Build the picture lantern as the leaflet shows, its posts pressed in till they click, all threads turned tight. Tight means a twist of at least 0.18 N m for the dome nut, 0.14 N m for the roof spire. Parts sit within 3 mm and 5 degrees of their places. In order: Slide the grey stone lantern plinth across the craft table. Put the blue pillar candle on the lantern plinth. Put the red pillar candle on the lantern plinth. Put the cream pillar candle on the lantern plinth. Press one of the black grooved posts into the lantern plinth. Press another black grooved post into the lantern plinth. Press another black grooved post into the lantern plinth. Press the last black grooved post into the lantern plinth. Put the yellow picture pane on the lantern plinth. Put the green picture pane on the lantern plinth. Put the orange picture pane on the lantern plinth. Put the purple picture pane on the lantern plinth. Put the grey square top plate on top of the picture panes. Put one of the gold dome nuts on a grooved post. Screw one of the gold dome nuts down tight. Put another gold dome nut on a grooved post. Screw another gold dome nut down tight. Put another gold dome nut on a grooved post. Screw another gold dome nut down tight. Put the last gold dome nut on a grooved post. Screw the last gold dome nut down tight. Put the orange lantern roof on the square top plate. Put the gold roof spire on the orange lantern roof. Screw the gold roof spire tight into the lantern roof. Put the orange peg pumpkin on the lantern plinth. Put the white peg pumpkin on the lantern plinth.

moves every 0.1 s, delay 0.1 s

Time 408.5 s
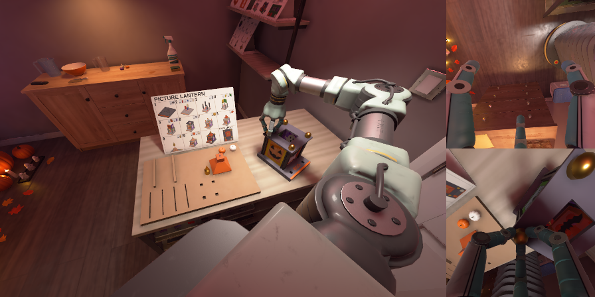C547 R557621392499600499561500421019t500483646i516509646m485509646e600556337 L360597205500600500577500563142t500582647i571459647m429459647e386548141 E460546

R500497499500579499500
R500498499501579500500
R500498499501579500500
R500498499501578500500
R500498499500578500500i484492491m513491493
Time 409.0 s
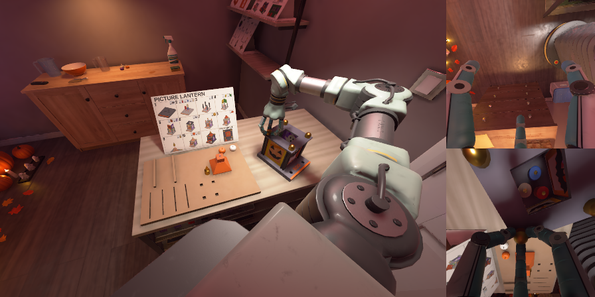C547 R557622392500600500462500407019t500482646i516508646m485509646e600556336 L360597205500600500577500563142t500582647i571459647m429459647e386548140 E460546

R500498499500578500500
R500498499500579500500
R500498499500579500500
R500497499500571500500t500509496i488494494m510493495
R500497499500532500500t500503499i496498498m504498498
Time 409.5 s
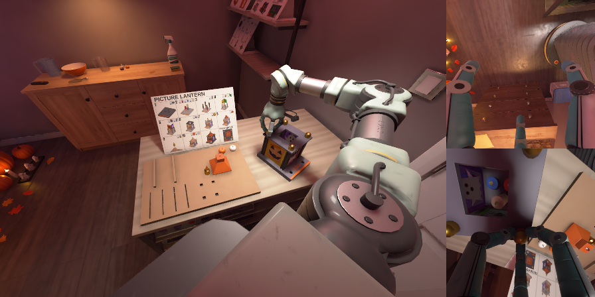C547 R557622392500600500401500486019t500482646i516508646m485509646e600556336 L360597205500600500577500563142t500582647i571459647m429459647e386548141 E460546

R500497499500487500500t500499500i501500500m500501500
R500498499500449500500t500498500i502501500m498501500
R500498498500430500500t500497500i503502500m497502500
R500499498500424500500e499496501 Le500501501
R501499499500422500500
